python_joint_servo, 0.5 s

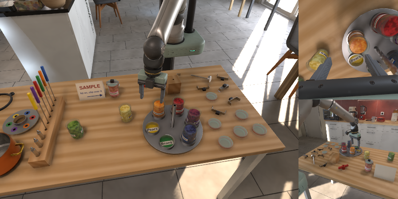R joints 7 43 -23 83 20 50 -8, 618 -240 130, 11 -6 -99, 46 89 0, 79. Torso joints 513. Base. Camera 1168 -326 667, -71 10 -70, 15 99 -2
arm.servo_j([0.124, 0.756, -0.409, 1.455, 0.349, 0.870, -0.147])
arm.gripper.move(0.079)
torso.move(0.513)
base.move(0.000, 0.000, 0.000)

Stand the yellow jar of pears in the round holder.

arm.servo_j([0.329, 0.915, -0.391, 1.165, 0.351, 1.095, -0.352])
